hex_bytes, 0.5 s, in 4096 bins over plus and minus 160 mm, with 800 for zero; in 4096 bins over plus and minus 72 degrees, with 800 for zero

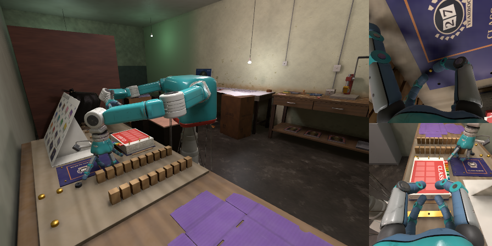R -390 257 995, 57 43 -70, -75 62 -23, 28, tips 0 -21 123, 20 0 123, 0 21 123, -21 0 123. L -331 390 642, 0 100 1, -92 -1 39, 17, tips 0 15 111, 96 0 109, 0 -15 111, -94 0 110. Base. Camera 410, 0 30 95, 100 1 0

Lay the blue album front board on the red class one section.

800800800800800800C748008008008008008008008008008008008007FE7FF83A800800800DD0800800800800800800800800800800800800800800800
